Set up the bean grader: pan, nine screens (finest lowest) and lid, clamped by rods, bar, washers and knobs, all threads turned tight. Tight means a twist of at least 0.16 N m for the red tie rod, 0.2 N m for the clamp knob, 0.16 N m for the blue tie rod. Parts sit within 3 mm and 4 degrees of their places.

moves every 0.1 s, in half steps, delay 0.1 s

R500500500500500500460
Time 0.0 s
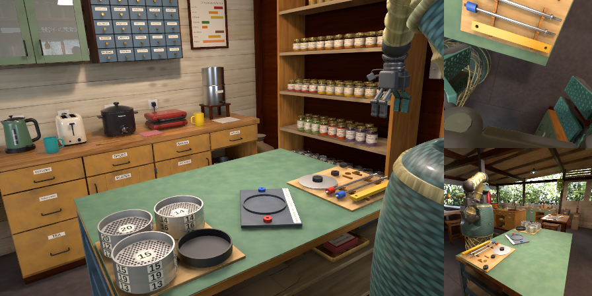C516 R638555527500600499585501552112e596459421

R488504496500502500460e504498494
R470512491500504500460e509494484
R446520485500508500460e518488473
R424528477500512500460e510490469
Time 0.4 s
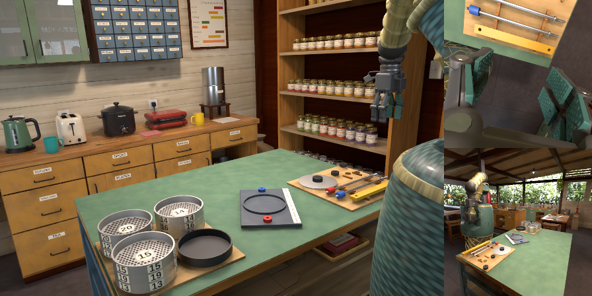C516 R634557526500600499587501550066e597458420

R411534474500514500466e502494468
R405536471500516500500e504494469
R406534467501516502500e520490472
R412532467501514502500e526488476
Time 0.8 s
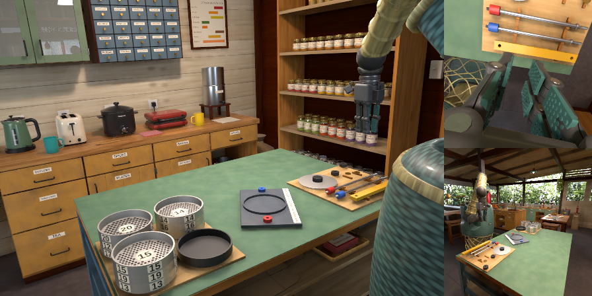C516 R614564521501600499592500540024e598457413

R442520478501508502500e516494486
R476508491
hold
hold
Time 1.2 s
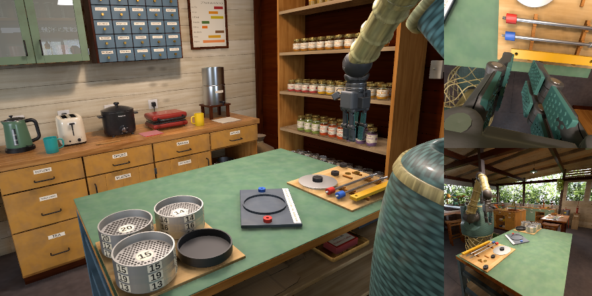C516 R604568517500600500593500536024e600456409

hold
hold
hold
R499502498
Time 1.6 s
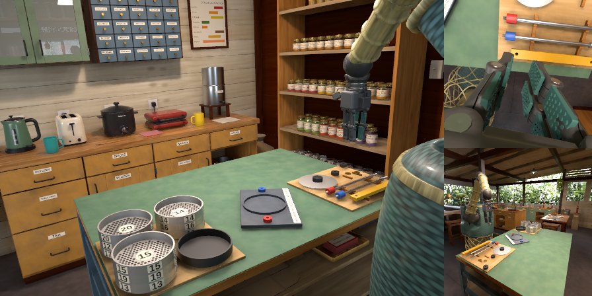C516 R604568517500600500593500536024e601456410

R494506496497502499500e499500504
R489512493495502498500e499500511
R484520491494502496500e501502515
R479526488493504492500e500502517
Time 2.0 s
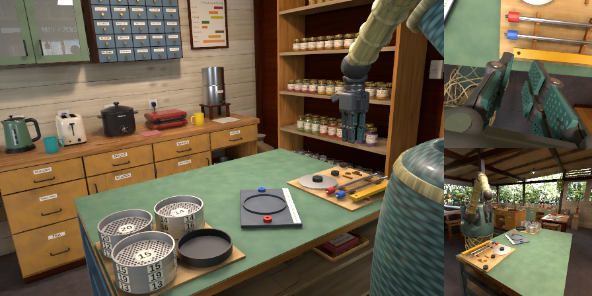C516 R603570516501600497594500535024e601456411

R473530484490504491500e499504522
R469536479490504489500e500504525
R466540476489506487500e502504529
R463542473489506487500e502504535
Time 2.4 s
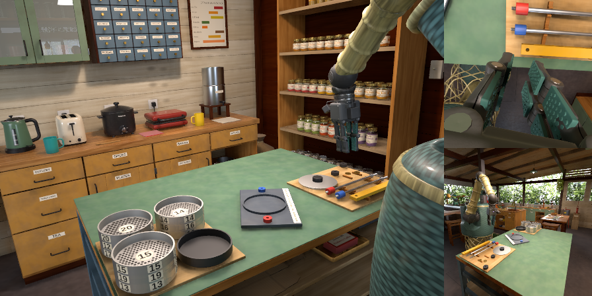C516 R597577512509599490595494532024e601456415

R460546471488504485500e500506538
R459548466490504482500e501508540
R455546463492504482500e502508542
R455544461493504481500e502508544
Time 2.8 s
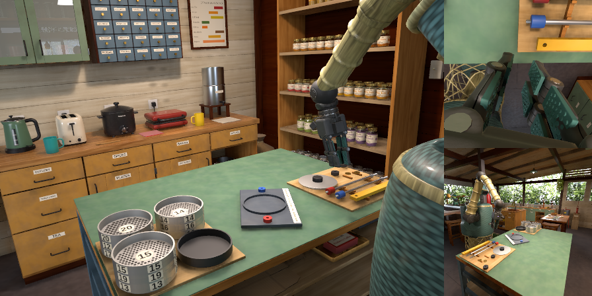C516 R588587505521596482594484529024e600458423

R452546459495504480500e504510547
R451544458500504481500e504512549
R451540456502504480500e504512549
R448536454504502482500e505514551
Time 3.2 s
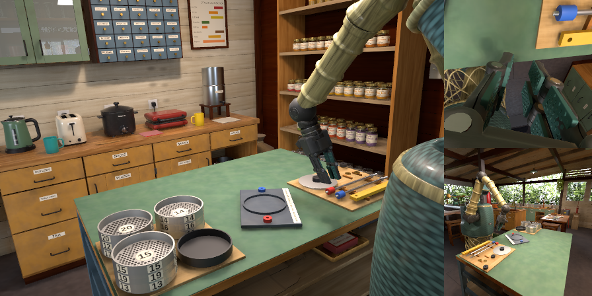C516 R578597496536591480592470527024e600460432

R446534455507502485500e507516551
R444528456511502488500e507516551
R444524454513500489500e507516551
R442520454516500492500e507518551
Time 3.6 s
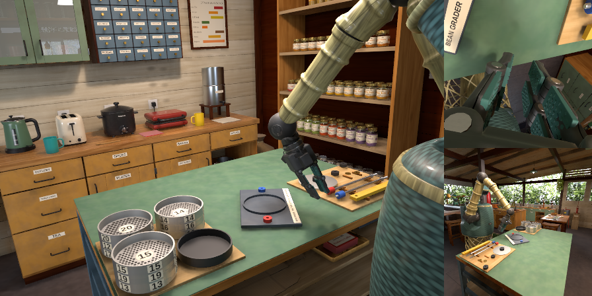C516 R566604487547587486587457523024e601463443

R441514457518502496500e508520548
R439510458517502500500e510520547
R436506456519502506500e509520545
R430502457520506510500e509518544
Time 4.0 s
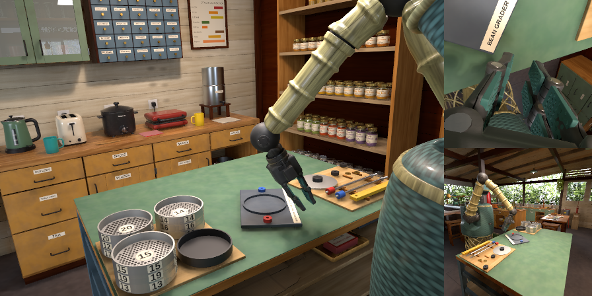C516 R552607477549587498586452516024e601468453

R424498457518508515500e503520539
R417494455515510520500e504518535
R412492452511514526500e500518532
R410488449507516527500e498516526
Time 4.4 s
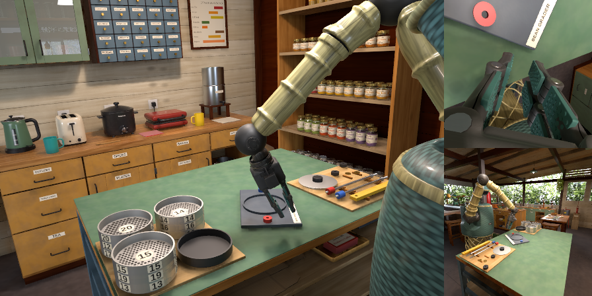C516 R535606468538592508592461504024e602472461

R409484445503518528500e495516523
R411482446502518529500e496514518
R417478448499518528500e495512516
R424478450496516525500e494512515
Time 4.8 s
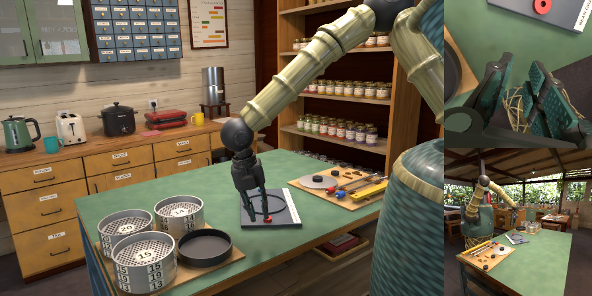C516 R515602456519598507598481491024e600475465

R435478453493516522500e496510512
R445480458492514520500e498508511
R455482467493512517500e497506510
R466486476496508512500e498506507
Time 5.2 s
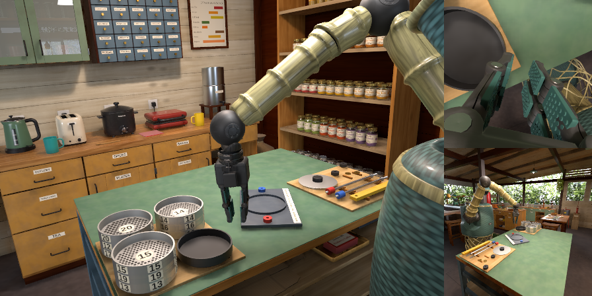C516 R501597446505600502598496480024e598477468

R477490483496506508500e499506504
R490494491
hold
R500500500
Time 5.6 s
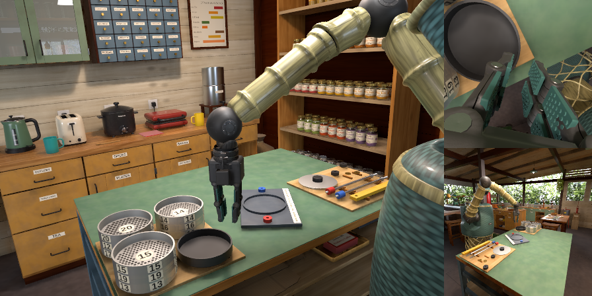C516 R497595443500600500597500476024e598478468

hold
hold
R499516496
R495532493
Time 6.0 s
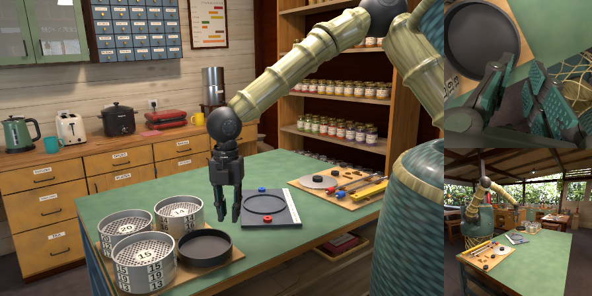C516 R497596443500600500597500476024e598478468

R491550493e470516506
R494560494
R497552497
R499536496499500503500
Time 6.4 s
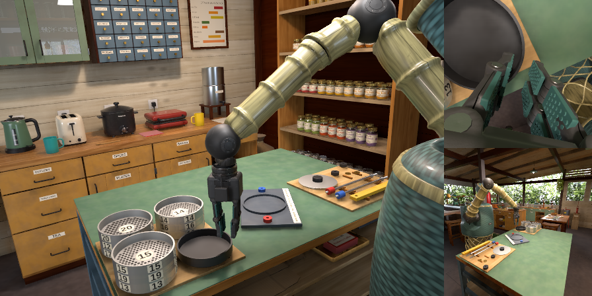C516 R496607442501600500597499476024e591481469

R499518498
hold
hold
hold
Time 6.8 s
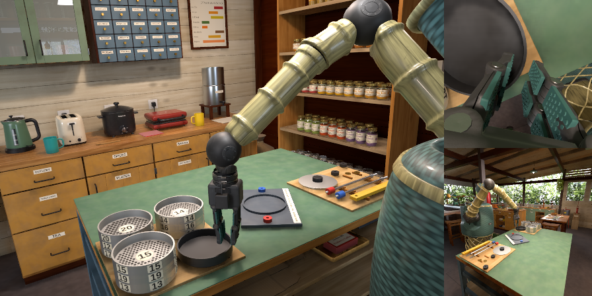C516 R495611442499600499597500476024e589483469

R506516504
R507534508501498497500e487512506
R505542507e481516507
R501538502500500500500e482514504
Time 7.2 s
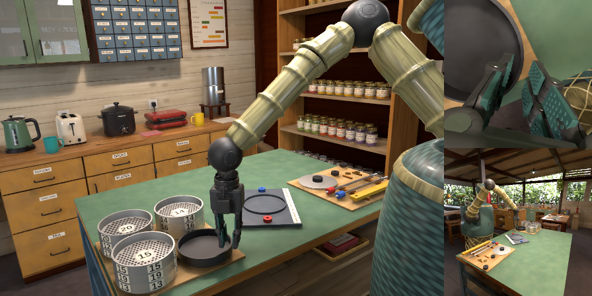C516 R496615443500600500597500477024e588484469

R502524499
hold
hold
R499498498500500500476
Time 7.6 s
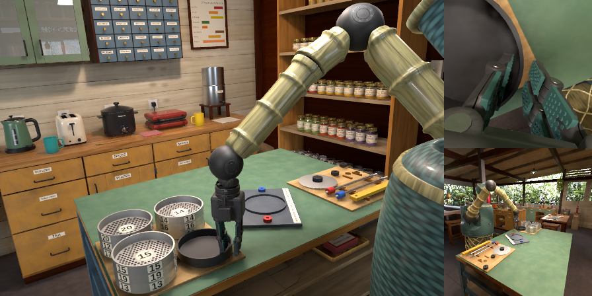C516 R497620443500600500597500477024e585486470

hold
hold
R500500500
hold
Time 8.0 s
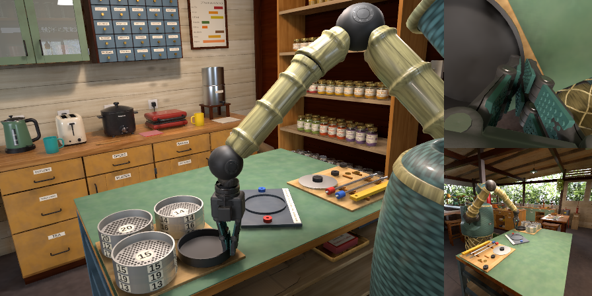C516 R497620443500600500597500477006e585486470

hold
R500480500
R505460502
R523452511e547478507
R544458523501500502500e563478516
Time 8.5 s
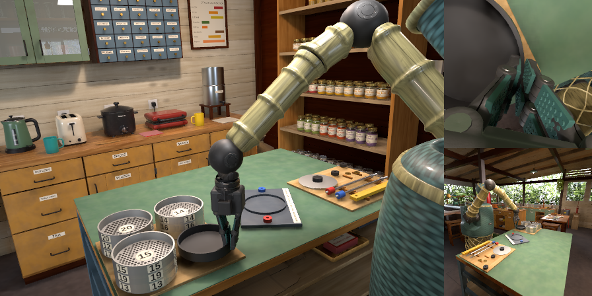C516 R498614443501600500597499477006e588484469

R564472537e576478523
R578486549e583484526
R582494559e586490529
R577494564501500502500e587494531
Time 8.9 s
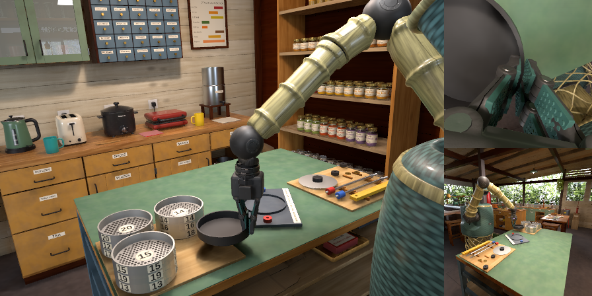C516 R512609452500600500597500477006e603480474

R569496571e583500533
R563496578e579506532
R555496585e574512531
R548498589e571518533
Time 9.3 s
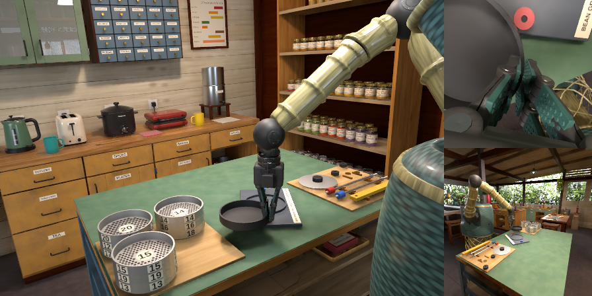C516 R527609468499600500597501477006e622480482

R542500591e564520531
R539498594503502501500e559522528
R537498595e559524528
R538500593503500501500e553524526
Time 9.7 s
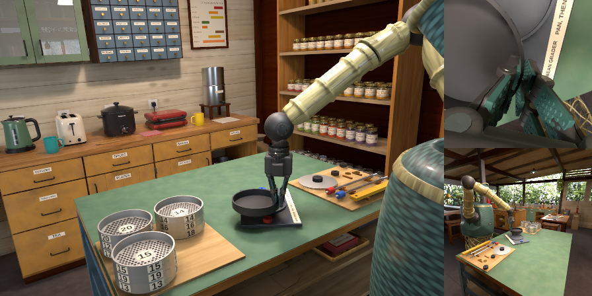C516 R537609489498600500597501476006e637485489

R533504584e544524523
R526512569
R516522545
R507528521
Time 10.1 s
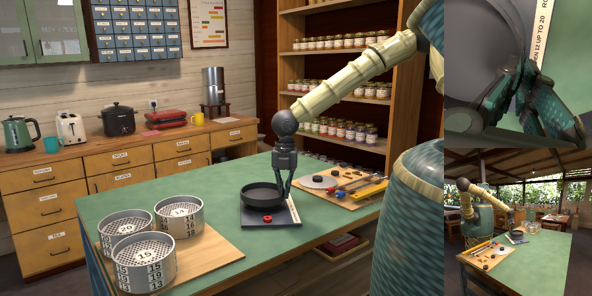C516 R544611505498600500597502476006e647491494

R502520506
hold
hold
hold
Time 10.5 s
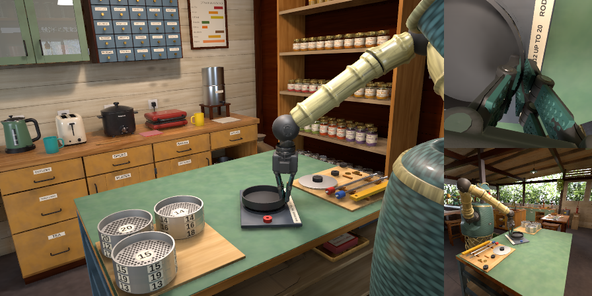C516 R545614507498600501597502476006e646492496

R498498501
hold
R499500498501500502500
R499504498
R500506500
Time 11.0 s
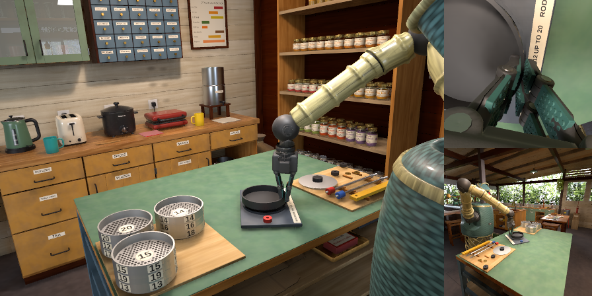C516 R545614507498600501597502476006e646492496

R500508500
R499508498
R499506498e500508506
R499508498
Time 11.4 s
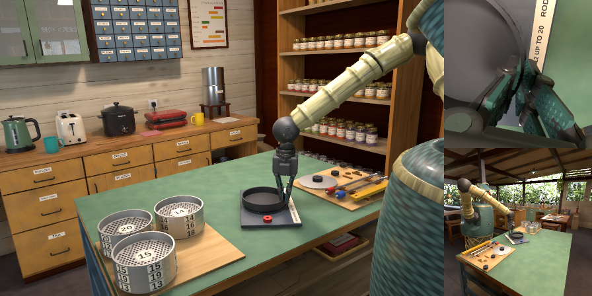C516 R545616507498600501597502476006e645493496

R499510498
R499496498
hold
hold
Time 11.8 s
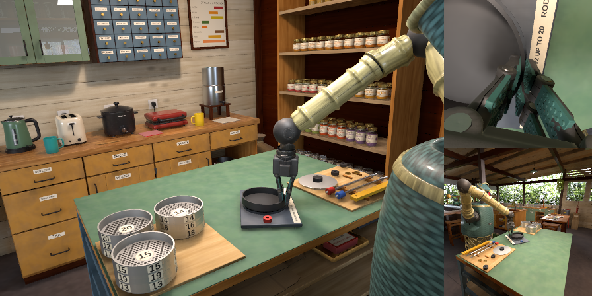C516 R545617507497600500597503476006e646493497

hold
hold
hold
R499490498502500499500
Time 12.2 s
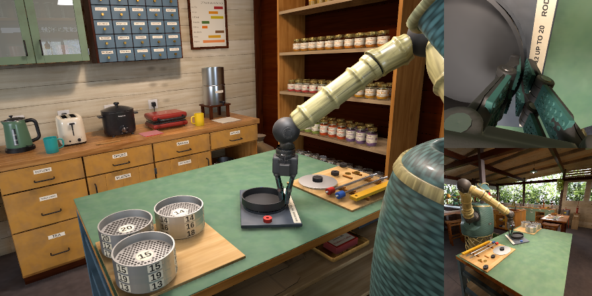C516 R544616507498600501597502477006e646493497

R501482497503500497500
hold
R499494498
hold
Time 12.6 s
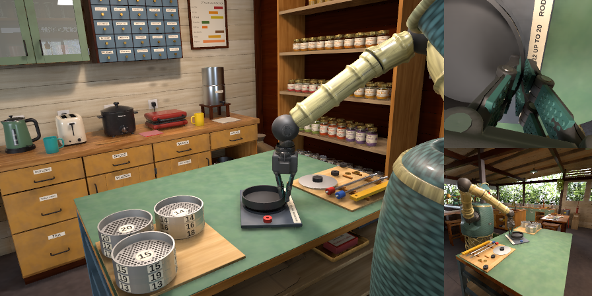C516 R545614507499600502597501477006e645491495

hold
hold
R500502500
R500506500
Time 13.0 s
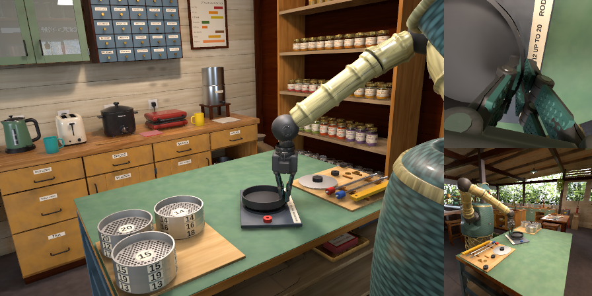C516 R545614507500600502597501477006e645491495

R500508500
R500508500
R500508500
R500508500
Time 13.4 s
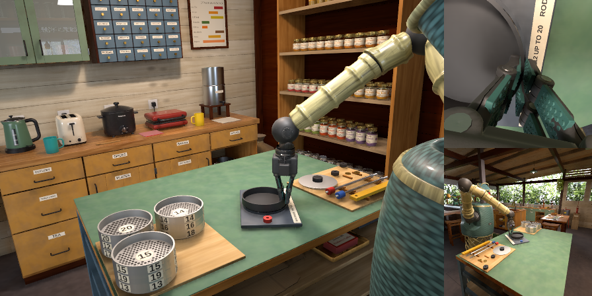C516 R545616507499600502597501477006e644492496

R500510500
R500498500
R499494498502500499500
hold
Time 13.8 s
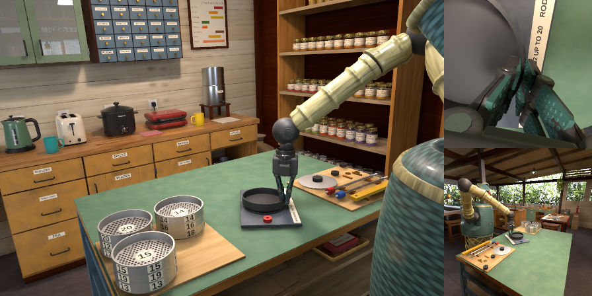C516 R545616507499600502597501476006e644492496

hold
hold
hold
R499490498504500499500
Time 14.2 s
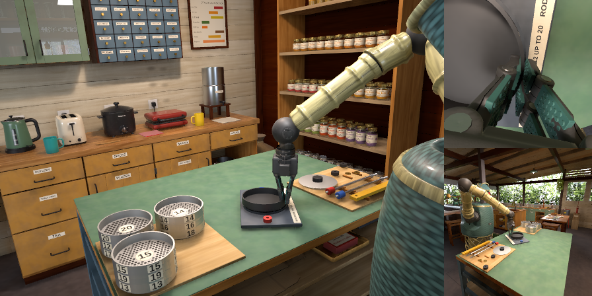C516 R545616507499600502597501476006e644492495

R499484498506500498500
hold
R499494498
R500498500
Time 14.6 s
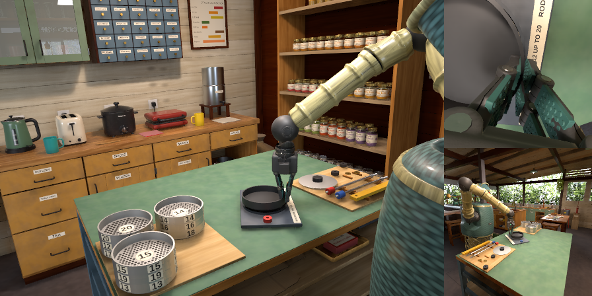C516 R545614507500600504597501476006e643489494

hold
hold
hold
R500500500
R500504500
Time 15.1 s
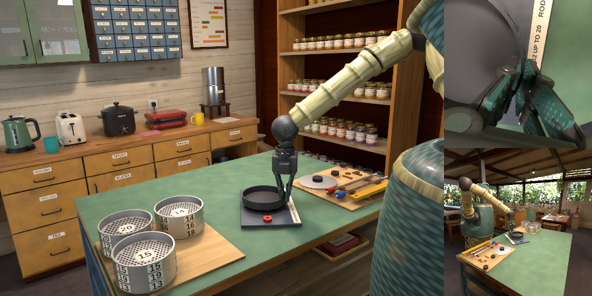C516 R545614507500600504597501476006e643489493

R500506500
R500508500
R500508500
R500508500
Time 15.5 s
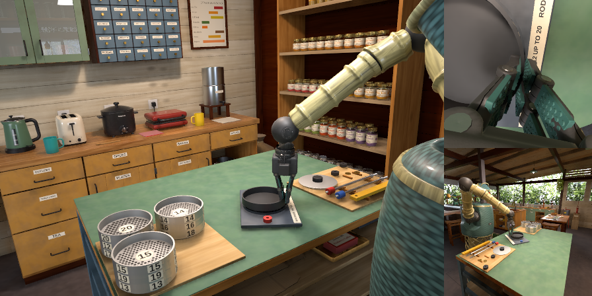C516 R545616507500600504597501476006e642490494

R500508500
R500510500502500499500
R499496498502500499500
R499494498
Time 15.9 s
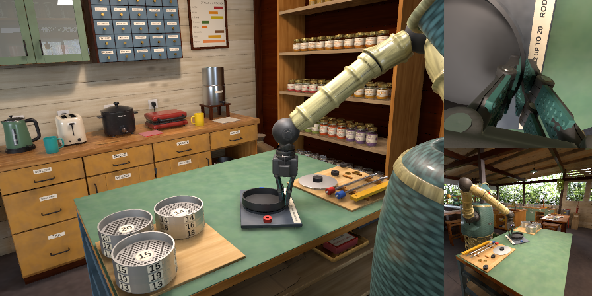C516 R545617507499600503597502476006e643490494

hold
hold
hold
hold
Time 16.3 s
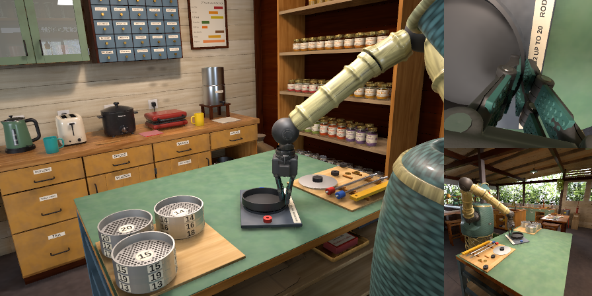C516 R545616507500600504597501477006e642490494

R499490498504500499500
R499482496508500497500
hold
R499494498
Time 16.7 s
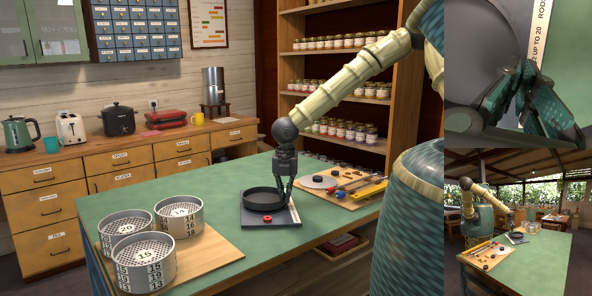C516 R545615507501600507597501477006e641488492

hold
hold
hold
R500500500
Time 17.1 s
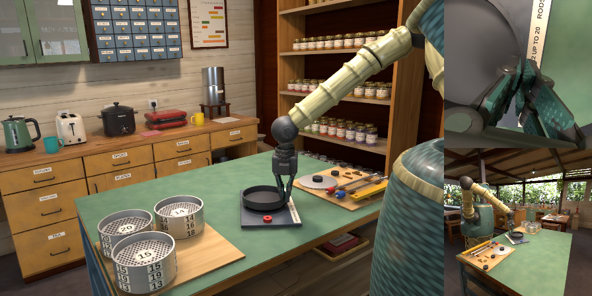C516 R545614507501600507597500477006e641487491

R501506502
R501508502
R500508500
R499506498
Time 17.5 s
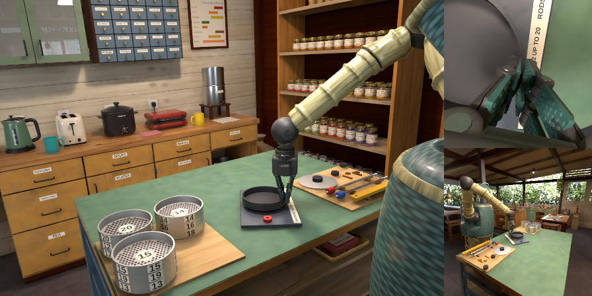C516 R545616507501600507597500477006e640487491

R499506498
R500508500
R500498500
hold
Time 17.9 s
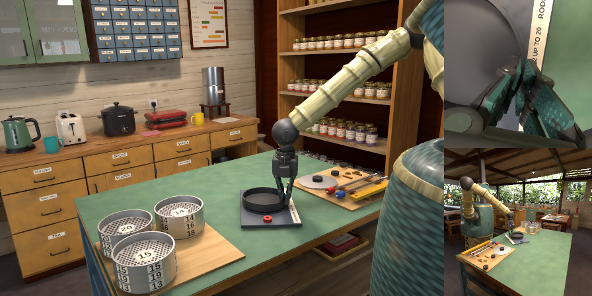C516 R545617507500600507597501476006e640488492

hold
hold
hold
hold
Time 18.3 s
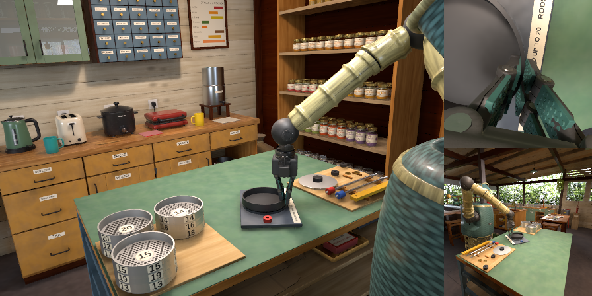C516 R545616507501600507597501477006e640487491

R499490496502500499500
R499482496
R497486497
hold
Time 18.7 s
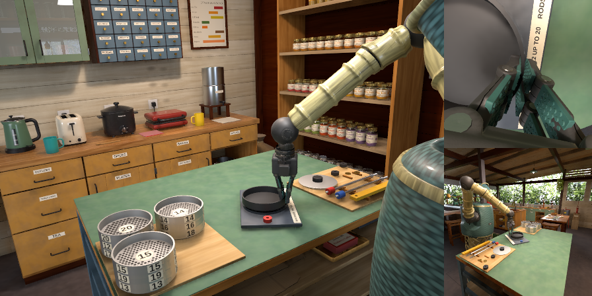C516 R545615507502600508597500477006e640486490

R500498500
hold
hold
hold
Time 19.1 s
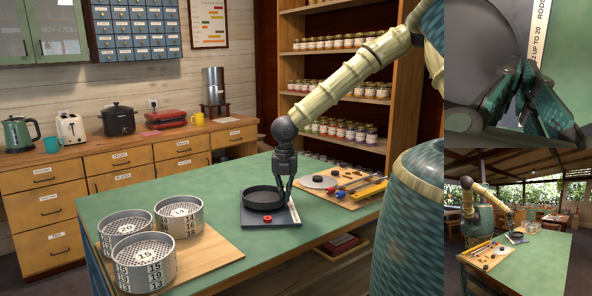C516 R545614507502600508597500477006e640486490

R501500502
R501504504
R504506505
R504506505
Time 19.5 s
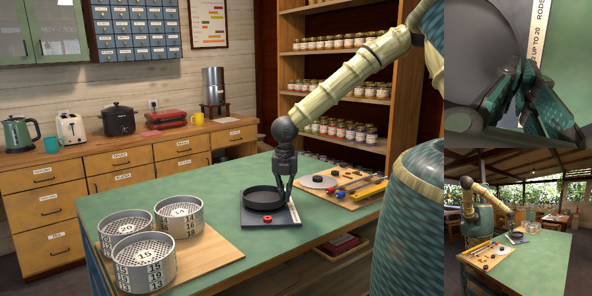C516 R545615507502600508597500477006e640486490

R503508503
R501510502
R500510500
R500498500
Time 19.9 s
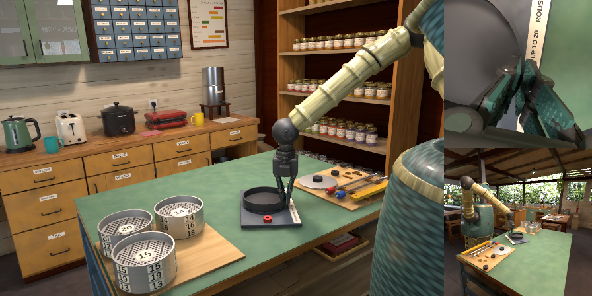C516 R545616508501600508597501477006e640487491

hold
hold
hold
hold
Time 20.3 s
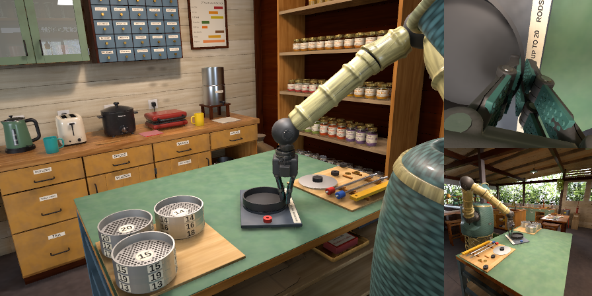C516 R545616508501600508597500477006e640487491

hold
hold
R499502498
R499504498
R497506499
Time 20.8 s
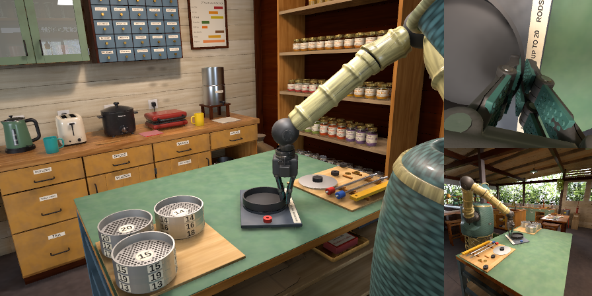C516 R545617508501600508597500477006e639487491

R497508499
hold
R500498500
hold
